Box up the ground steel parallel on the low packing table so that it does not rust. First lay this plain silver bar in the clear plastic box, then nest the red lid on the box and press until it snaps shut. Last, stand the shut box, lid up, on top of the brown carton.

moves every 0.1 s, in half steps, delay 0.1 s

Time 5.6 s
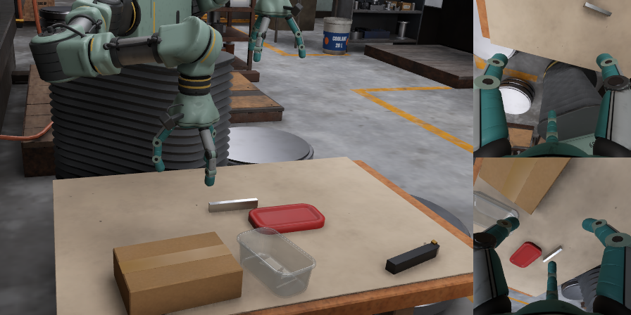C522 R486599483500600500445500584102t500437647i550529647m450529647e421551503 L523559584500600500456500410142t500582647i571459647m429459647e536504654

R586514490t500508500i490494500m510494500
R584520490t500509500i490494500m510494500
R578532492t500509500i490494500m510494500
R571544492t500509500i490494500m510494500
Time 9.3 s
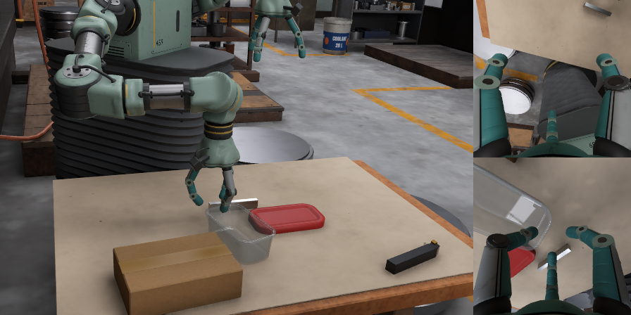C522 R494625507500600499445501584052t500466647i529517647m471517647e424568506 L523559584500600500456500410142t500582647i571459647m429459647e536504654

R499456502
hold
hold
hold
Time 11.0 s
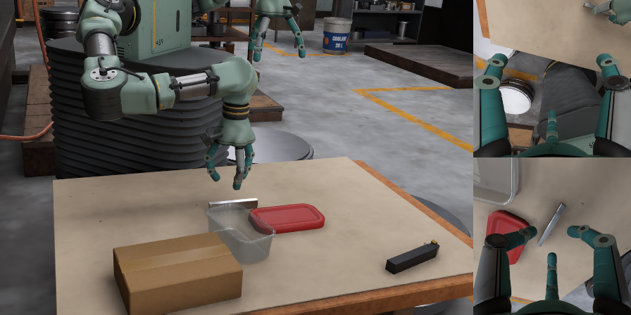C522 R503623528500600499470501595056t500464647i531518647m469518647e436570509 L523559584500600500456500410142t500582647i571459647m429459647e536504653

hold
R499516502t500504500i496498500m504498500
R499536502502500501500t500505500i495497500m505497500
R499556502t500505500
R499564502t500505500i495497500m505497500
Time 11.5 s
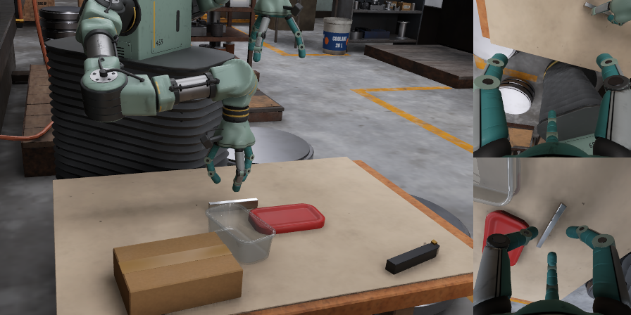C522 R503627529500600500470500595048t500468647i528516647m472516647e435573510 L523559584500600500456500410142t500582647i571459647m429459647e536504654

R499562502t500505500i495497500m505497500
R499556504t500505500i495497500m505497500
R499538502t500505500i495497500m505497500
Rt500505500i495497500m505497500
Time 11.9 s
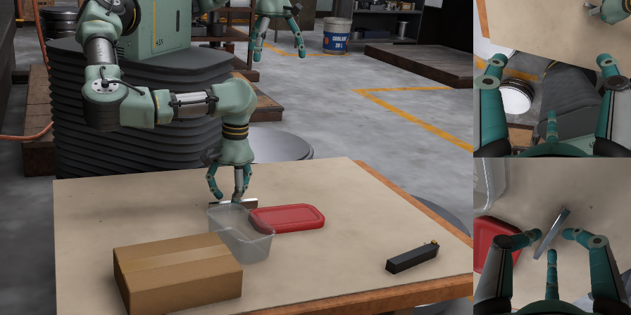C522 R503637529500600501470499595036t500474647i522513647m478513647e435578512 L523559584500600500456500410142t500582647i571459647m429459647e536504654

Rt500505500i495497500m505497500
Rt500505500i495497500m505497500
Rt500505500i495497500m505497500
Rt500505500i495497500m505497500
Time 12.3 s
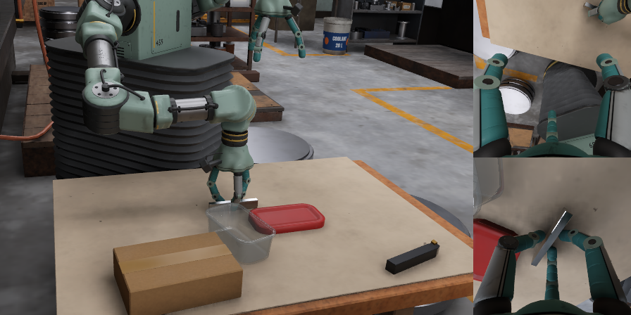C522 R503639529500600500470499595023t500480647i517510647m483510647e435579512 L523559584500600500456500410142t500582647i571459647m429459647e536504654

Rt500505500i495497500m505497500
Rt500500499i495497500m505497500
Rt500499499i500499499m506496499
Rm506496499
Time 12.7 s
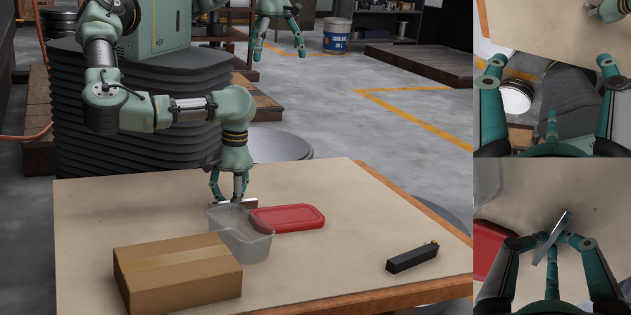C522 R503639529500600500470499595015t500482647i512508648m488508648e435579512 L523559584500600500456500410142t500582647i571459647m429459647e536504654

Ri501500499m506496499
Rm506496499
Rt500503499i496498498m505496497
Rt500512495i486492492m514491490
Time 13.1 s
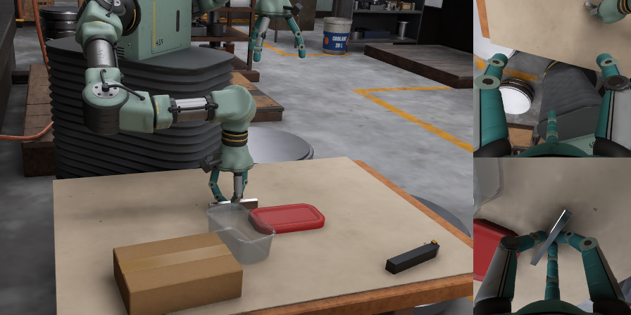C522 R503639529500600500470499595013t500480647i513507646m493506648e435579512 L523559584500600500456500410142t500582647i571459647m429459647e536504654

Rt500520490i478487485m521486482
Rt500522488i479487484m521484481
Ri479488485m522485481
Ri480488485
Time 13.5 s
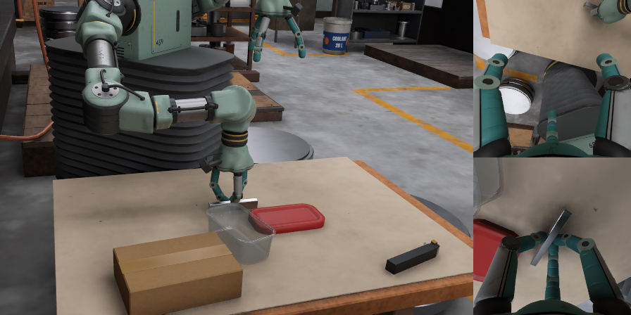C522 R503639529500600500470499595005t500482646i507505643m496505645e435579512 L523559584500600500456500410142t500582647i571459647m429459647e536504653

hold
hold
R500472500
R499444498498502499500
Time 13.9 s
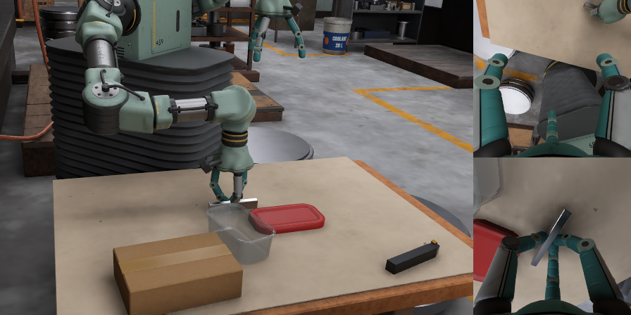C522 R503638529500600501470499595005t500483646i507505643m497505645e435578512 L523559584500600500456500410142t500582647i571459647m429459647e536504654

R499406496498506499500
R500382492500512500500
R503378476501524502500
R506394458503538505500
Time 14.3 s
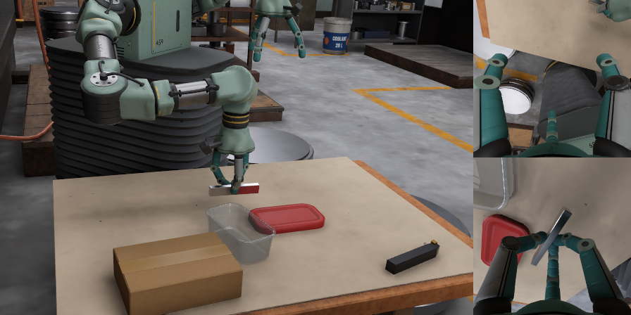C522 R503623527500600500476500597005t500483646i507505643m497505645e436570509 L523559584500600500456500410142t500582647i571459647m429459647e536504654

R509426442503556509500t500520489e517450491
R510458430503570509500e518466495
R513480420503578511500
R513494414503580511500
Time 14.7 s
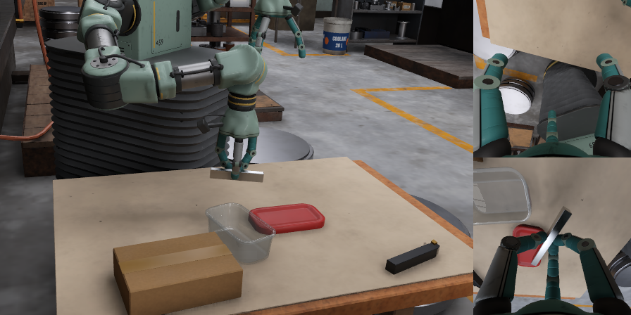C522 R505614517495600503509497600005t500482646i507505643m497505645e438563508 L523559584500600500456500410142t500582647i571459647m429459647e536504654

R513498412503582511500e530482505
R514500410503582511500
R514500410503582511500
R513500412503582511500e548480514
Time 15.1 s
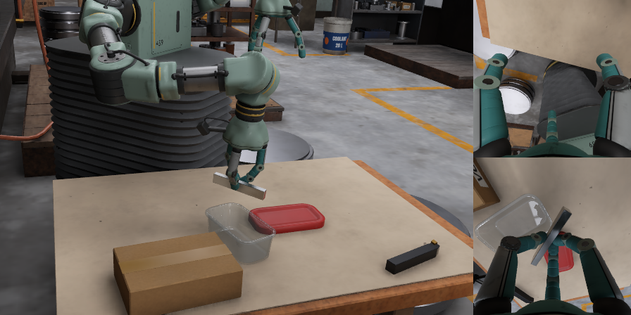C522 R507615502491599509552497585005t500482646i507505643m497505645e443561508 L523559584500600500456500410142t500582647i571459647m429459647e536504654

R512500418503576509500e554480516
R509500428502568509500
R507498450500546506500
R502498473499526504500
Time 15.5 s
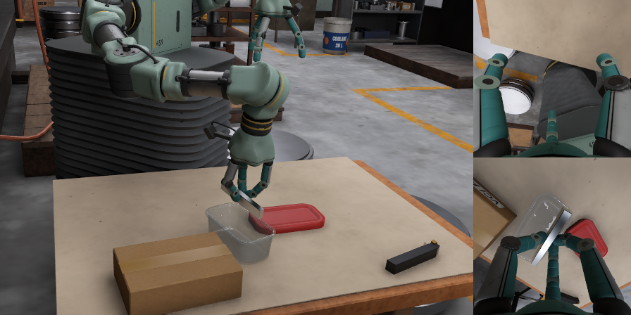C522 R509616490490598515580499560005t500482646i507505643m497505645e450558511 L523559584500600500456500410142t500582647i571459647m429459647e536504654

hold
hold
hold
hold
R499512502
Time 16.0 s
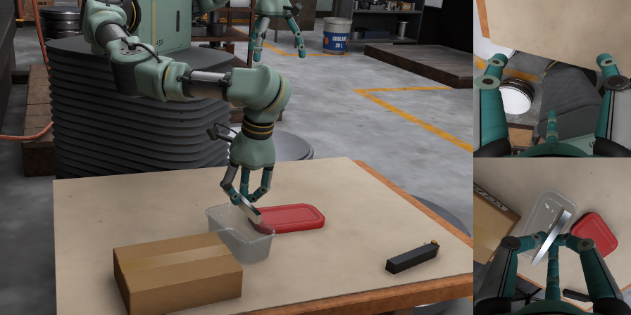C522 R509616489490598515583500556005t500482646i507505643m497505645e451558511 L523559584500600500456500410142t500582647i571459647m429459647e536504654

R499528502498500499500
R499546502
R499554502
R499558502
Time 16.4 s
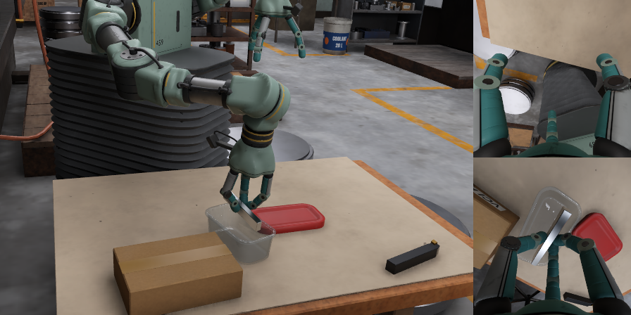C522 R509622489490599514583500556005t500482646i507505643m497505645e451561512 L523559584500600500456500410142t500582647i571459647m429459647e536504654

R499558502
R499554504
R499544504
R499528504
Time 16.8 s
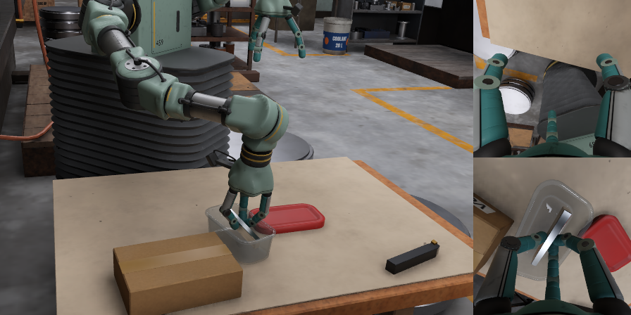C522 R509632489490599514583500556005t500482646i507505643m497505645e453566514 L523559584500600500456500410142t500582647i571459647m429459647e536504654

R499512502
hold
hold
hold
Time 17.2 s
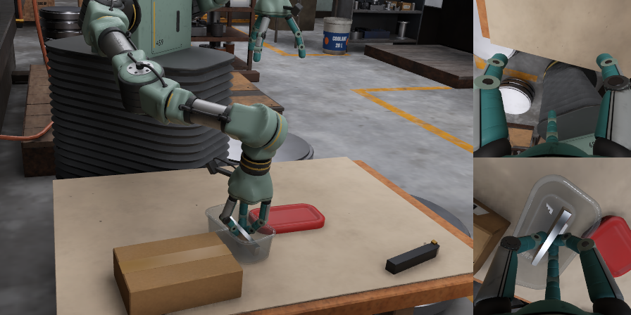C522 R509634489491599514583500556005t500482646i507505643m497505645e453567515 L523559584500600500456500410142t500582647i571459647m429459647e536504654

Rt500516493i485491490m517488487
R497490503t500505498i495497497m506496496
R497480503t500499500i501500500m499500500
R498466501t500498500i502501500m498501500
R498446501t500497500i503501500m498501500
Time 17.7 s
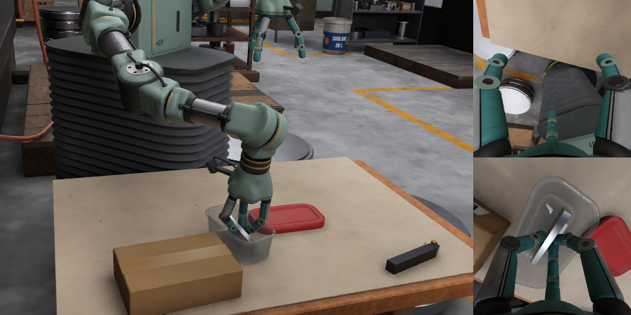C522 R509632489491599514583500556009t500480647i509506644m495506646e453566514 L523559584500600500456500410142t500582647i571459647m429459647e536504654

R499428502t500495499i505503500m495503499
R499420504t500496500i508504502m488506501
R499422504t500499500i508504502m488505501
R497444503i506503502m490504501
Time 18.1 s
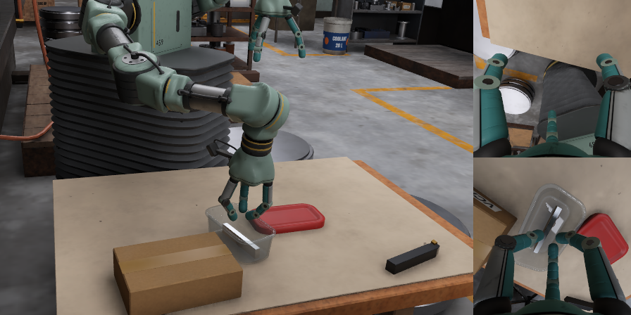C522 R509621489491599514583500556024t500476646i516509645m485510646e451561512 L523559584500600500456500410142t500582647i571459647m429459647e536504654

R498466501i504502501
hold
hold
hold
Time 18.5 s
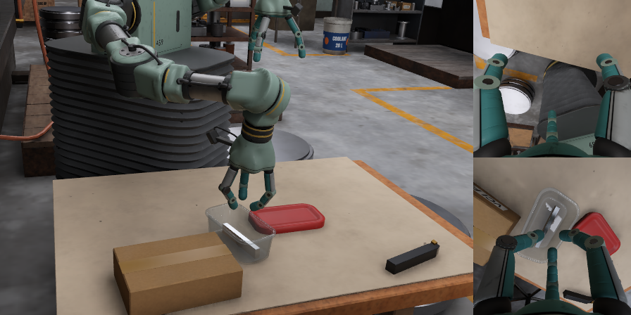C522 R509618489491599514583500556030t500477646i519511646m480512646e451558511 L523559584500600500456500410142t500582647i571459647m429459647e536504654

hold
R514496517499472498500t500491500i508505500m492504500
R527494529497442497500t500483500i516509500m485508500
R541494539497414495500t500476500i522513500m479512500
R545492545495402494500t500474500i524514500m476514500
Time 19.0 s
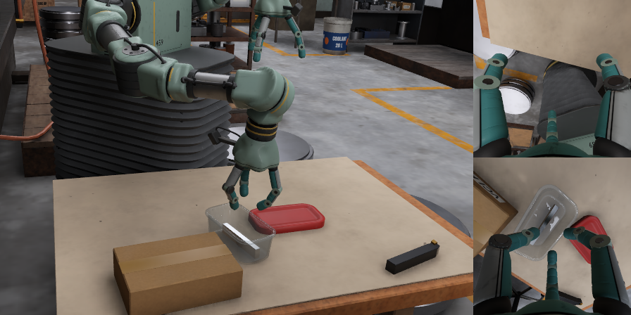C522 R512617492489599511568500574060t500461647i533519647m468519646e453558512 L523559584500600500456500410142t500582647i571459647m429459647e536504654

R547494545495396494500t500474500i524514500m475514500
R548492548495394494500t500476500i524514500m475514500
R547494547497394495500t500477500i523513500m477513500
R548492548500394494500t500486500
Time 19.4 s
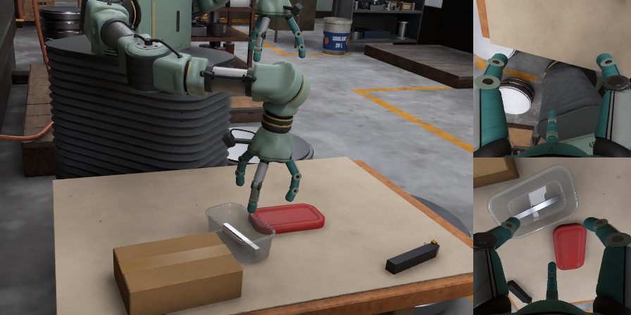C522 R520617498488599502517500599128t500429647i563536647m437536647e458555515 L523559584500600500456500410142t500582647i571459647m429459647e536504654

R547494545500394494500t500492500
R549494546502394494500t500494500
R549492546502394494500t500496500e534496520
R547492545502394494500t500499500e532500520
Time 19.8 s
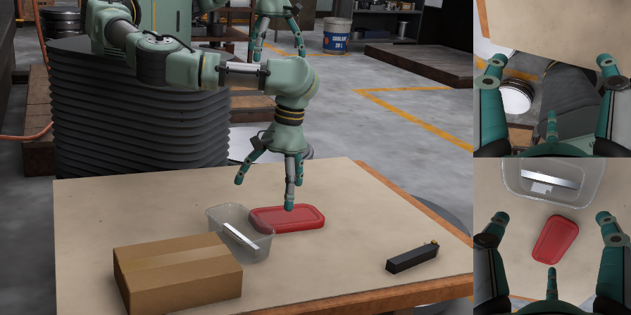C522 R528616505492600497459500591142t500418647i570540647m430541647e463554517 L523559584500600500456500410142t500582647i571459647m429459647e536504654

R547494545504394495500
R545496545504394495500
R546500543506392495500
R542506540506394495500
